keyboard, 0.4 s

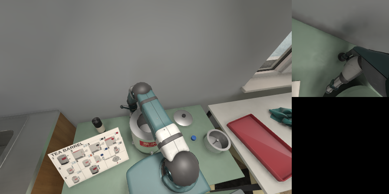R -121 928 528, -10 74 -66, 21 67 71, 71, tips 15 -12 123, 15 104 124, 6 44 75. Base. Camera 990, 0 75 66, 100 0 0

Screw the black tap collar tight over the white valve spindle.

> a31 f2 s5 i3 q14 j3 z2 index 0 1 -1
